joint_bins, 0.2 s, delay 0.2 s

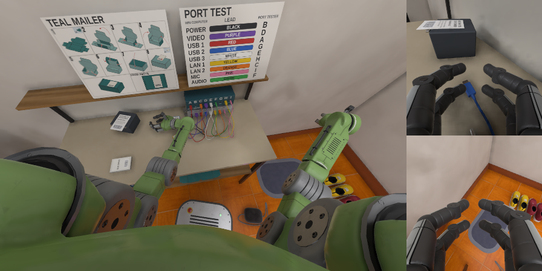R joints 34 -2 70 36 13 -65 114, 612 -583 162, 57 -48 -67, -64 -77 0, 13, tips 18 -14 147, 18 14 146, -18 15 147, -18 -15 147. L joints -6 2 42 34 80 95 -20, 577 382 47, 21 92 -34, 97 -23 0, 25, tips 18 20 146, 18 -20 147, -18 -20 147, -18 20 147. Torso joints 705. Base. Camera 102 8 737, 52 7 -85, 13 -99 0

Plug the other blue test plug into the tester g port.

128 128 128 128 128 128 128 25 128 128 128 128 128 128 128 128 128 128 128 128 128 134 122 124 127 127 133 50 128 128 128 128 128 128 128 128 128 128 128 128 128 128 128 128
